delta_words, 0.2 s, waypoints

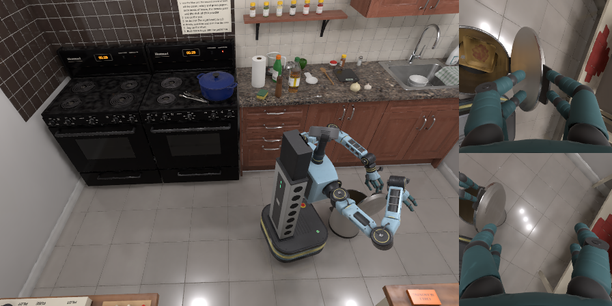R 918 1251 847, 48 88 8, 58 -25 -78, 112, tips 19 -66 131, 19 66 131, -19 66 131, -19 -66 131. L 923 1418 1064, 32 83 -46, 29 -55 -79, 30, tips 19 23 131, 19 -23 131, -19 -23 131, -19 26 131. Base. Camera 2035, -3 70 71, 100 4 0

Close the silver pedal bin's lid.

R right 0 tipaway 0t500500500i500499500m500500500r500500499 L left 18 down 23 away 67 tipnear 6 tipright 1t500500500i500500500m500500500r500496499
